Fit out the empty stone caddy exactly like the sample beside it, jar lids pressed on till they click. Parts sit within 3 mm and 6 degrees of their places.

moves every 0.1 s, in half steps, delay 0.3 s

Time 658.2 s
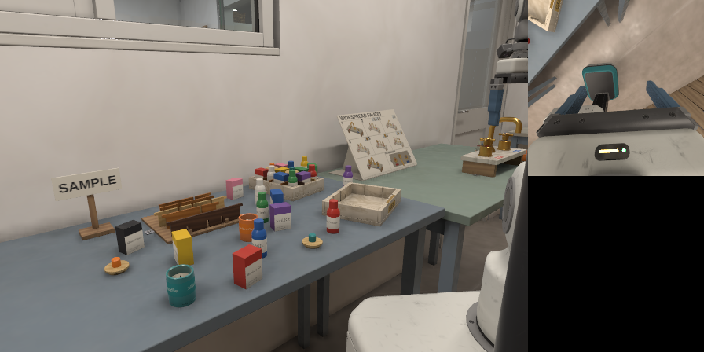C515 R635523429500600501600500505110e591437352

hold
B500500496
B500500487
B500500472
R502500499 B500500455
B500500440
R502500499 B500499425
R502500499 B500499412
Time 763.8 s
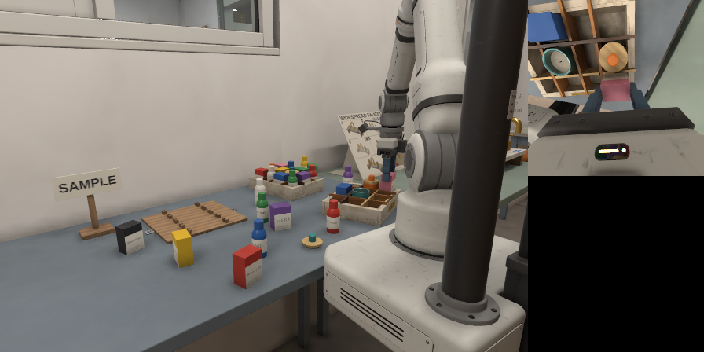C515 R593574501500600500556499583047e585444443

hold
hold
hold
hold
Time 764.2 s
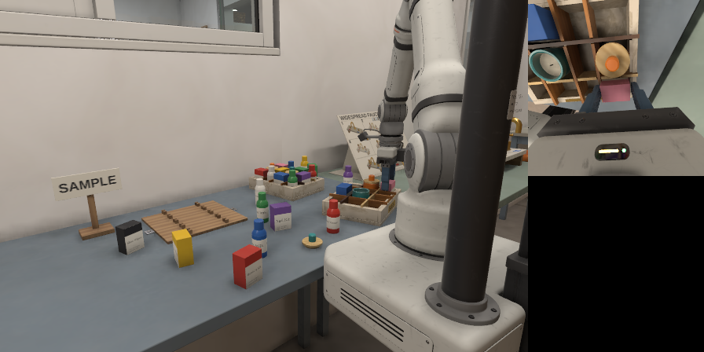C515 R593578501500600500556500583059e586446446

R500476500
R496452498500500500505
R475442485
R447446471
R424464459500502500500
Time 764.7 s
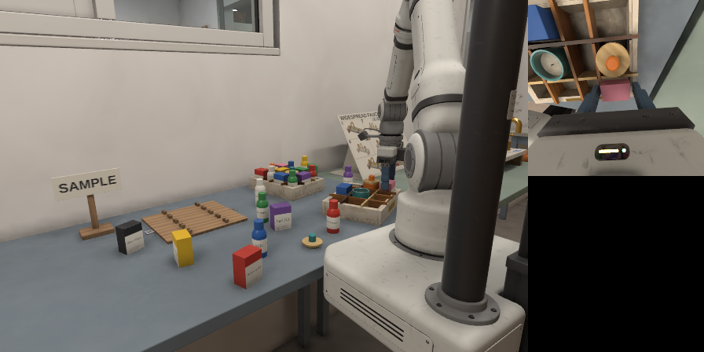C515 R593576502500600500556500583059e585445444

R411486449
R406498445
R407502442498502501500
R407502439499504503500
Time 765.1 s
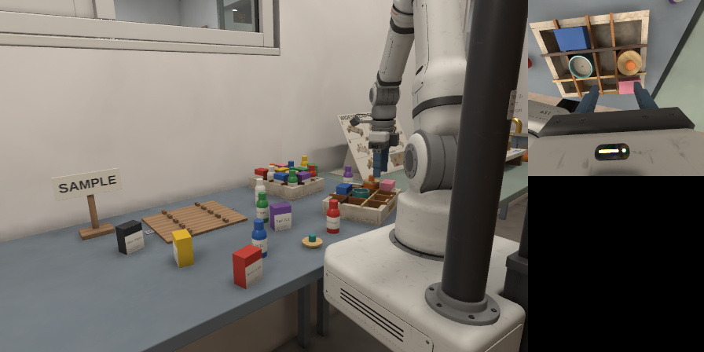C515 R583565496501600501556499583064e581440432

R411500437
R411500434500502500500
R412500432500502500500
R414500428499502503500
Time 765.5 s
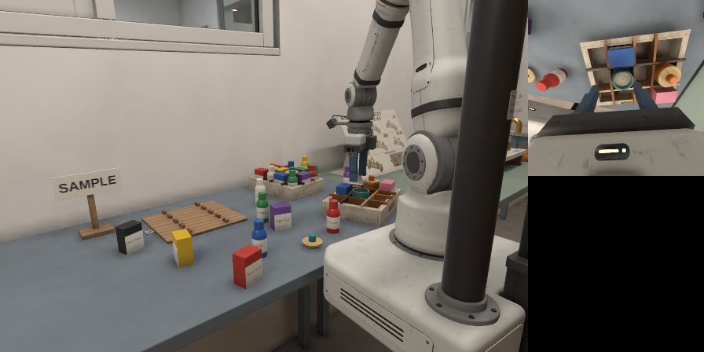C515 R560565482500600501558499581064e574437421

R416500427499504503500
R420502425
R420502425498502501500
R422500421
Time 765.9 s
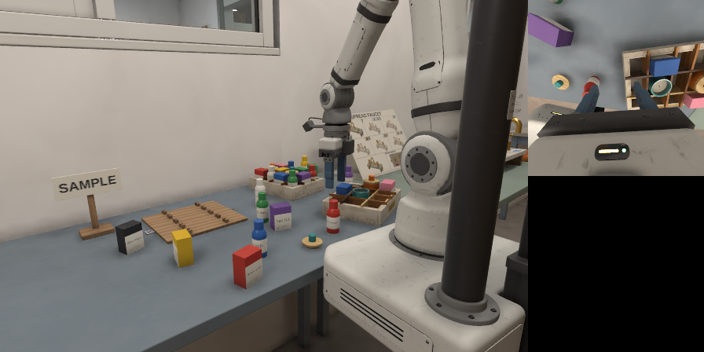C515 R542565467500600501560499580064e571436414

R424500417499502503500
R428500415499504503500
R429500414
R431500413497502502500
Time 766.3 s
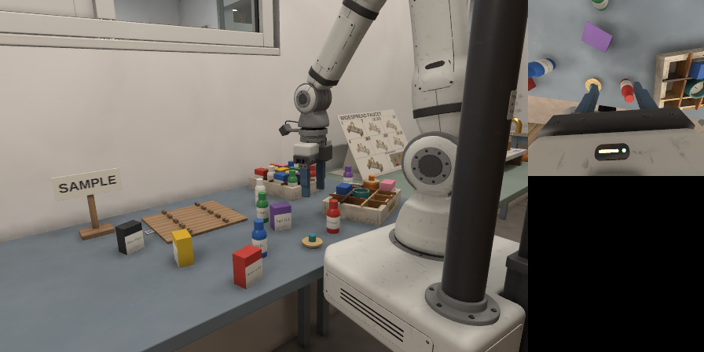C515 R524565450500600501561499579064e568435410

R433500412497502502500
R435500408498502501500
R437502407498502501500
R439502406498502501500
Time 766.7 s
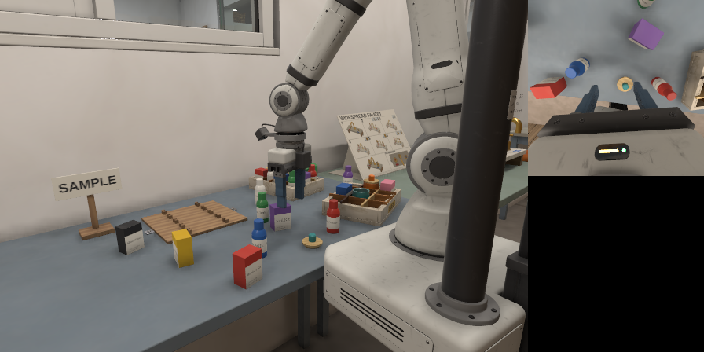C515 R511565434500600501562499578064e565436407

R443500406498502501500
R449500412498502501500
R459504424
R474516453
